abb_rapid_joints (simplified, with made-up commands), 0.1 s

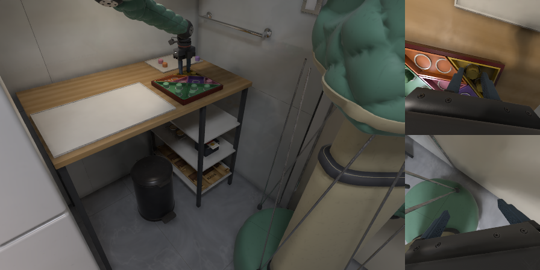R joints -50 7 -5 86 -14 -13 25, 23 -272 448, 40 -1 -92, -4 -100 -1, 110. L joints 48 74 -77 103 72 -66 72, 617 550 891, 0 0 -100, 65 -76 0, 40. Torso joints 890. Base. Camera -589 511 1405, 79 -5 -62, -3 -100 4
T_ROB_R: MoveAbsJ [-50.1,7.3,-5.2,86.0,-14.2,-12.7,24.8], v10, fine, tool0;
T_ROB_R: g_MoveTo 110.0;
T_ROB_L: MoveAbsJ [47.7,73.7,-77.2,102.5,71.9,-65.5,72.0], v10, fine, tool0;
T_ROB_L: g_MoveTo 39.6;
Set_torso [889.8];
Set_base [0.0,0.0,0.0];

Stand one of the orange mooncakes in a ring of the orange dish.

T_ROB_L: MoveAbsJ [48.8,74.6,-76.2,103.1,73.1,-67.3,71.2], v150, fine, tool0;
